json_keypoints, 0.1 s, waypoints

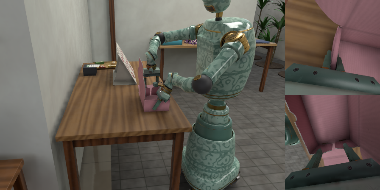R 449 -101 85, -2 0 -100, 100 3 -2, 69. L 466 122 27, 52 3 -85, -1 -100 -4, 11. Base. Camera 702 1339 641, -12 -91 -40, -99 13 1
{"right": {"points": [451.6, -101.8, 205.4, 404.7, -102.5, 86.3, 493.9, -100.0, 84.6]}, "left": {"points": [403.8, 118.7, 129.2, 466.1, 106.4, 26.2, 466.4, 137.0, 27.4]}, "base": [0.0, 0.0, 0.000]}

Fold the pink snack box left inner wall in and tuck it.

{"right": {"points": [452.1, -102.3, 199.3, 403.8, -102.7, 80.5, 493.9, -100.1, 78.1]}, "left": {"points": [403.6, 119.3, 117.9, 467.3, 109.1, 15.7, 467.5, 138.1, 17.0]}, "base": [0.2, -0.2, -0.001]}
